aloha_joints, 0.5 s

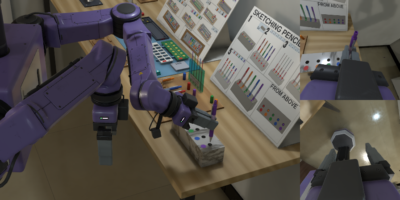R joints 155 59 56 129 -16 -111 97, 341 -202 246, 0 0 -100, 0 -100 0, 94. L joints 94 23 79 106 -115 -106 133, 599 41 135, 85 15 -50, 18 -98 0, 11. Torso joints 646. Base. Camera 442 -1065 953, -1 83 -56, 100 2 2
[1.641, 0.400, 1.385, 1.844, -2.015, -1.845, 2.324, 0.11, 2.702, 1.032, 0.980, 2.255, -0.274, -1.941, 1.690, 1.00, 0.646, 0.000, 0.000, 0.000]

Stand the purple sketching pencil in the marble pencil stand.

[1.605, 0.395, 1.344, 1.839, -2.078, -1.813, 2.347, 0.00, 2.705, 1.031, 0.980, 2.252, -0.269, -1.945, 1.691, 1.00, 0.645, 0.000, 0.000, 0.000]
